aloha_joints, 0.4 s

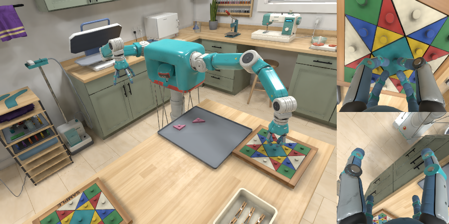R joints 95 28 -52 89 97 -112 -8, 418 -39 276, 0 0 -100, 0 100 0, 126, tips 0 -73 123, 72 0 123, 0 72 123, -72 0 123. L joints -2 107 -44 55 -47 65 99, 197 818 66, 0 2 -100, -87 50 0, 26, tips 0 20 123, 18 0 122, 0 -19 123, -19 0 123. Torso joints 492. Base. Camera 1013 979 766, -56 -61 -56, -69 72 -10
[-0.028, 1.861, -0.769, 0.960, -0.815, 1.137, 1.724, 0.20, 0.000, 0.020, 0.123, 0.018, 0.000, 0.122, 0.000, -0.019, 0.123, -0.019, 0.000, 0.123, 1.656, 0.494, -0.910, 1.545, 1.697, -1.950, -0.137, 1.00, 0.000, -0.073, 0.123, 0.072, 0.000, 0.123, 0.000, 0.072, 0.123, -0.072, 0.000, 0.123, 0.492, 0.000, 0.000, 0.000]

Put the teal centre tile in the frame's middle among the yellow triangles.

[-0.118, 2.227, -0.952, 1.383, -0.461, 0.931, 1.689, 0.55, 0.000, 0.041, 0.123, 0.042, 0.000, 0.123, 0.000, -0.042, 0.123, -0.042, 0.000, 0.123, 1.657, 0.494, -0.910, 1.545, 1.697, -1.950, -0.137, 1.00, 0.000, -0.073, 0.123, 0.072, 0.000, 0.123, 0.000, 0.072, 0.123, -0.072, 0.000, 0.123, 0.492, 0.000, 0.000, 0.000]
